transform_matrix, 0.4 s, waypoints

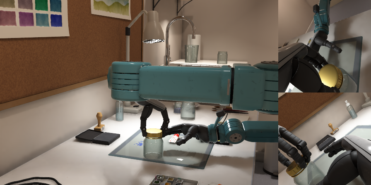R 581 205 62, -9 97 -21, 100 9 0, 96, tips 15 -8 124, 21 102 125, 4 103 126. L 575 270 95, 0 0 -100, -3 100 0, 51, tips 15 -11 125, 21 -77 126, 4 -77 126. Camera -364 756 424, 89 -41 -18, -41 -91 1
right matrix: -0.020 0.996 -0.086 0.581 0.207 0.089 0.974 0.205 0.978 0.001 -0.208 0.062; gripper: 0.096; thumb: 0.015 -0.008 0.124; index: 0.021 0.102 0.125; middle: 0.004 0.103 0.126
left matrix: -1.000 -0.030 0.000 0.575 -0.030 1.000 -0.001 0.270 0.000 -0.001 -1.000 0.095; gripper: 0.051; thumb: 0.015 -0.011 0.125; index: 0.021 -0.077 0.126; middle: 0.004 -0.077 0.126

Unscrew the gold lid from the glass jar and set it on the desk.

right matrix: -0.019 0.996 -0.084 0.581 0.208 0.086 0.974 0.216 0.978 0.002 -0.209 0.055; thumb: 0.015 -0.009 0.125; index: 0.021 0.103 0.125; middle: 0.004 0.103 0.125
left gripper: 0.036; thumb: 0.016 -0.028 0.123; index: 0.020 -0.069 0.124; middle: 0.004 -0.072 0.124
